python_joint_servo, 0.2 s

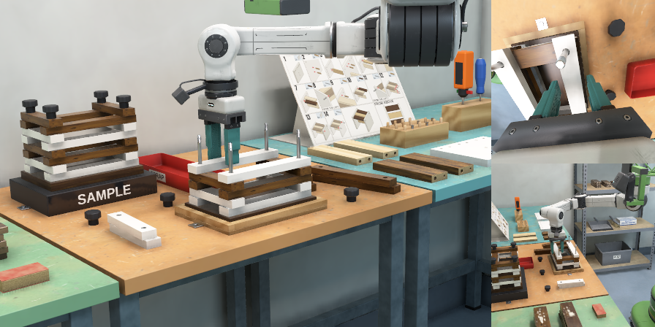R joints 41 83 -90 92 -97 90 -45, 815 64 912, 0 0 -100, 99 12 0, 48. Torso joints 386. Base. Camera -577 856 1280, 83 -50 -23, -52 -85 -3
arm.servo_j([0.709, 1.441, -1.570, 1.613, -1.698, 1.579, -0.787])
arm.gripper.move(0.048)
torso.move(0.386)
base.move(0.000, 0.000, 0.000)

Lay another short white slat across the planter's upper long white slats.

arm.servo_j([0.701, 1.489, -1.533, 1.620, -1.648, 1.615, -0.818])
